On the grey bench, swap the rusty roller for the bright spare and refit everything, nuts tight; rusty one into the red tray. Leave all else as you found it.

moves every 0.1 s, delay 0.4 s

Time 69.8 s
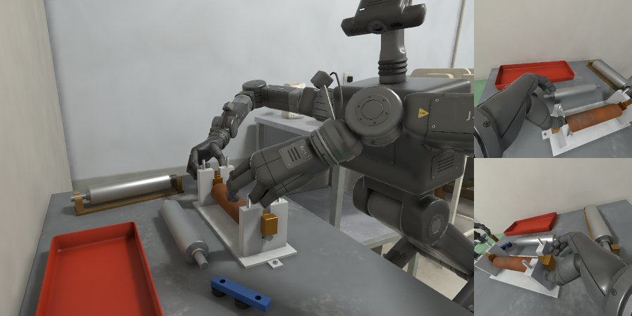C516 R488567445533553421408498461040t515519624i524574625m506574625r490541566l479539560e523524563 L514552374468572562590502544061t515491624i523416626m507415626r490460566l478461559e618516320

L493511515
L494508513
L497503507
hold
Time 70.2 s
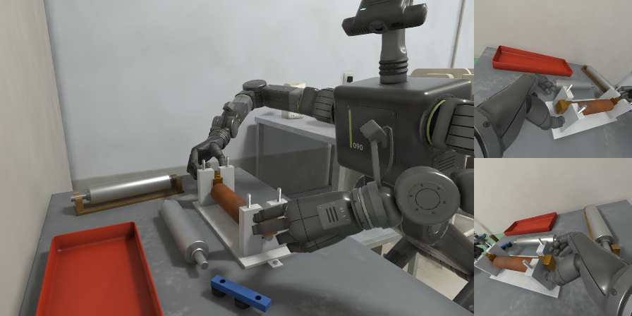C516 R488567445533553421408498461040t515519624i524574625m506574625r490541566l479539560e523524563 L522563372461554575589502545061t515491624i523416626m507415626r490460566l478461559e635527319

hold
hold
L501499501
Rt500502500i500498500m500498500 Lt500497500i500502500m500503500
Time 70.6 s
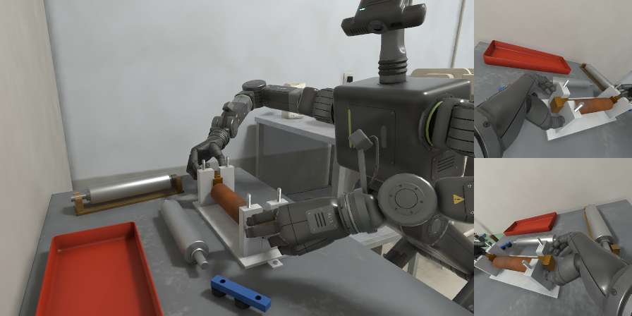C516 R488567445533553421408498461040t515519624i524574625m506574625r490541566l479539560e523524563 L519567377461553576590502545061t515491624i523416626m507415626r490460566l478461559e630529319

Rt500508500i500492500m500492500 Lt500491500i500508500m500509500
Rt500512500i500488500m500489500 Lt500488500i500511500m500512500
Rt500511500i500488500m500489500 Lt500489500i500512500m500513499
Rt500499500i499500500m501500500 Lt500490500i500512500m500513500
Rt501507498i499499499m500499499r500500499l500500499 Lt500491500i500513500m500513500
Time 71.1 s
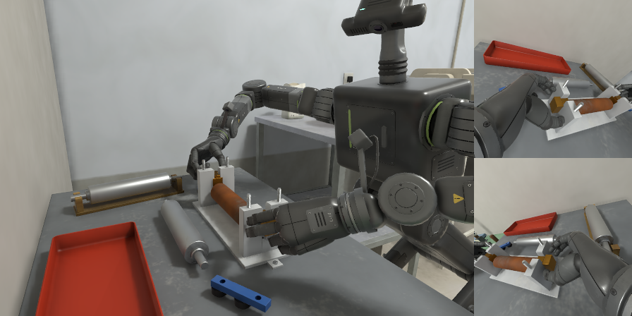C516 R488567445533553421408498461040t515519624i524574625m506574625r490541566l479539560e523524563 L519567377461553576589502545060t515490624i523416626m507416626r490460566l478461559e630530319

Rt502516495i499495498m500495497r500500497l500500497 Lt500491500i500508500m500505500
Rt502520493i499491497m499492496l501500497 Li500506499m500500499
Rt501517494r500500497 Lt500496499i500503499m499504498
Rt502519494i498489497m499489496r500500497l501501498 Lt501489497i499507498m499509497r500500498l501499498
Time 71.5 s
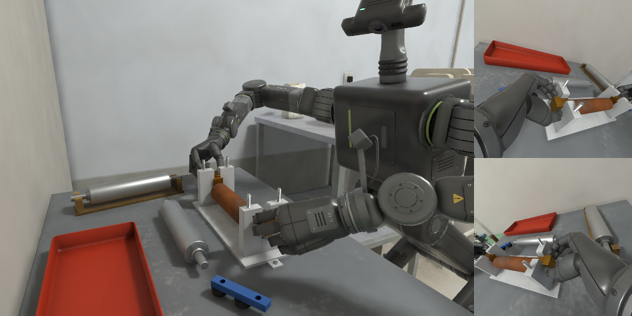C516 R488567445533553421408498461025t515526625i524565626m507566625r490541566l479539560e523524563 L519567377461553576589502545028t515476624i523432626m507433626r490460566l478461559e630530319

Rl500500498 Lt502481493i498511496m499513495r500500497
Rm500490497r500500497l500500498 Lt502479493l501500497
Ri499490497l500500498 Lt502478493i499512497m500512496r500500497l500500498
Rr499501497l500501498 Li499512497r500500497l500500498
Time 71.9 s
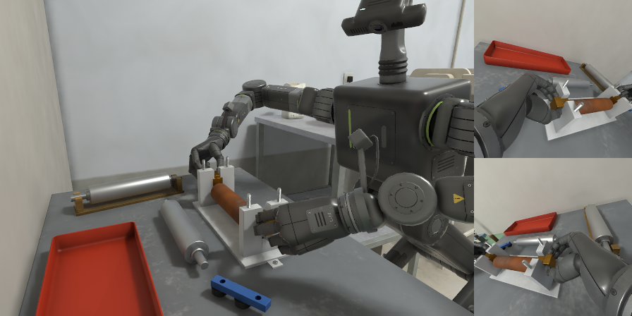C516 R488567445533553421408498461022t515529623i524565625m506565624r490541562l479539557e523524563 L519567377461553576589502545023t515474625i524436626m506436625r490460566l478461559e630530319

Lr500500497l500500498
Rl500501498 Lr500500497l501499498
hold
Rr500501499 Lr500499497l500499498
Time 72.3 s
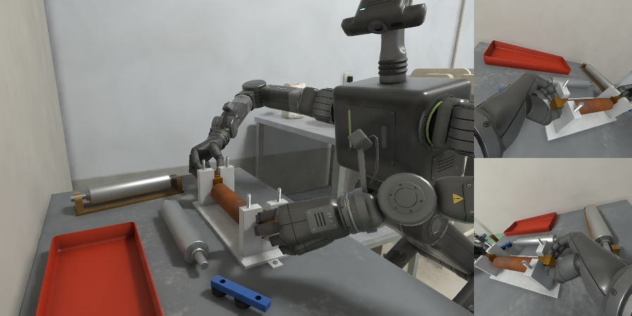C516 R488567445533553421408498461021t515529624i523565625m506565625r491541559l479540554e523524563 L519567377461553576589502545021t515473624i523437625m506437625r490460563l479461556e630530319

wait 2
Lr499499499l500499498
R501499500496499498500e501509501
R501499500491499496500
R500496502491500496500 Li498512496r500499499
R501490502
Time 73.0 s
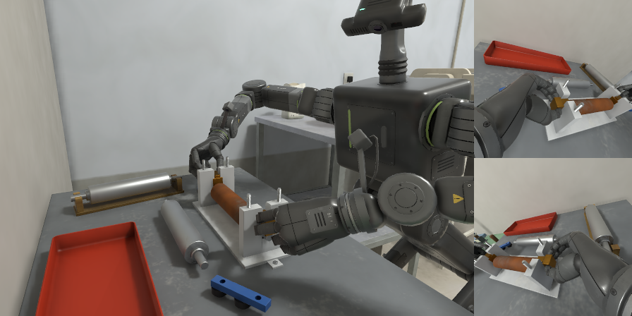C516 R488567445533553421408498461021t515529624i523565625m506565625r490542557l478541552e523524563 L519567377461553575589502545021t515473624i524437626m507437626r490459557l479459552e630530319

R501484500
R501482500
R501482500
R501482500
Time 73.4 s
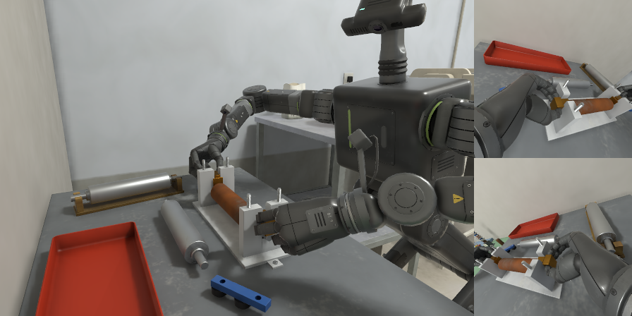C516 R488567445535544418408499460021t515529624i523565625m506565625r490542557l478541552e524530564 L519567377461553575589502545021t515473624i524437626m507437626r490458556l478458551e630530319

R502482500 L501499500504500502500
R502481500 L501499500509500505500
R502481500e501492501 L502496500509500505500
R501480501 L502491500
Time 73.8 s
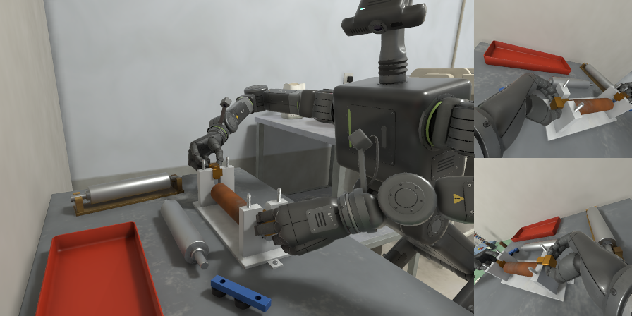C516 R487560445535544417408499460021t515528624i523565625m506565625r490542557l478541552e525528565 L519567377461553575589502545021t515473624i524437626m507437626r490458556l478458551e630530319

R504476507500502500500 L501486501
R508471516500503500500 L501483502
R516474531501504501500 L502482502e501487500
R523486545501505501500 L501482501e501488500
